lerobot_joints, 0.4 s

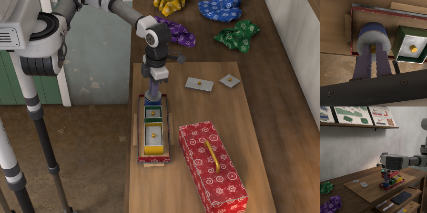R joints -86 95 94 133 84 85 -68, 555 111 95, -8 -4 -100, 37 -93 0, 10. Torso joints 669. Base. Camera 553 -949 1037, 2 72 -69, 100 -2 0
{"j1.pos": -85.7, "j2.pos": 95.0, "j3.pos": 94.2, "j4.pos": 132.6, "j5.pos": 84.5, "j6.pos": 85.1, "j7.pos": -68.0, "grip.pos": 9, "t1.pos": 669.1, "forward.pos": 0.0, "left.pos": 0.0, "turn_left.pos": 0.0}

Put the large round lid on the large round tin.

{"j1.pos": -87.6, "j2.pos": 94.1, "j3.pos": 94.8, "j4.pos": 136.5, "j5.pos": 90.2, "j6.pos": 83.3, "j7.pos": -70.4, "grip.pos": 22, "t1.pos": 669.5, "forward.pos": -0.1, "left.pos": 0.1, "turn_left.pos": 0.0}
